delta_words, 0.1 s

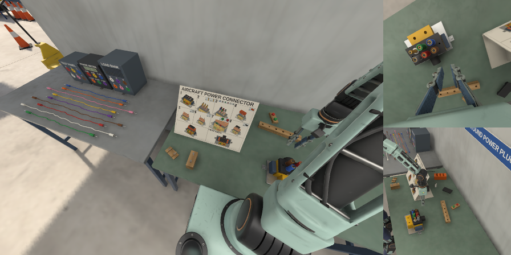R 477 523 290, 0 100 -1, -87 1 49, 24. Base. Camera 699, 0 81 59, 100 0 0

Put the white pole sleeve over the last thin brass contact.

R left 15 down 1 away 52 cw 6 B500500500
